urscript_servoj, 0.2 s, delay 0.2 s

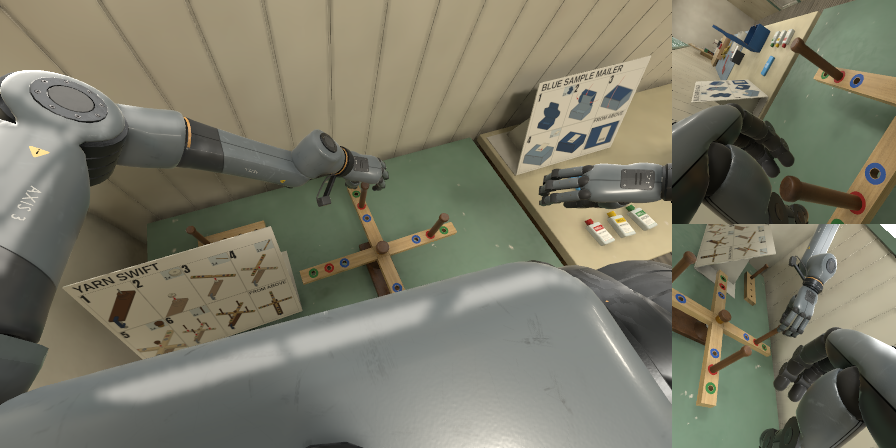R joints -52 53 40 92 -57 79 63, 269 -530 321, 34 3 -94, 40 90 18, 38, tips 17 20 123, 26 74 125, 6 74 124, -15 74 121. L joints 87 18 -119 81 -5 2 72, 479 -188 202, 29 -12 -95, 19 98 -7, 37, tips 16 -20 123, 26 -74 124, 6 -74 124, -15 -74 121. Torso joints 858. Base. Head -14 64. Camera 110 -16 791, 42 -11 -90, -25 -97 0
servoj([-0.9112, 0.9312, 0.7016, 1.6103, -0.9978, 1.3705, 1.0943]) # right
rq_move(154) # right
set_thumb([0.017, 0.020, 0.123]) # right
set_index([0.026, 0.074, 0.125]) # right
set_middle([0.006, 0.074, 0.124]) # right
set_ring([-0.015, 0.074, 0.121]) # right
servoj([1.5135, 0.3220, -2.0688, 1.4105, -0.0818, 0.0371, 1.2571]) # left
rq_move(156) # left
set_thumb([0.016, -0.020, 0.123]) # left
set_index([0.026, -0.074, 0.124]) # left
set_middle([0.006, -0.074, 0.124]) # left
set_ring([-0.015, -0.074, 0.121]) # left
set_torso([0.858])
set_base([0.000, 0.000, 0.0000])
set_head([-0.2501, 1.1198])

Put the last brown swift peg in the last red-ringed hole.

servoj([-0.9141, 0.9301, 0.7040, 1.6169, -0.9991, 1.3682, 1.0978]) # right
set_thumb([0.017, 0.019, 0.123]) # right
set_index([0.026, 0.075, 0.125]) # right
servoj([1.6697, 0.5024, -2.1103, 1.6281, -0.1122, 0.0368, 1.2619]) # left
rq_move(154) # left
set_middle([0.006, -0.075, 0.124]) # left
set_base([0.000, 0.000, -0.0004])
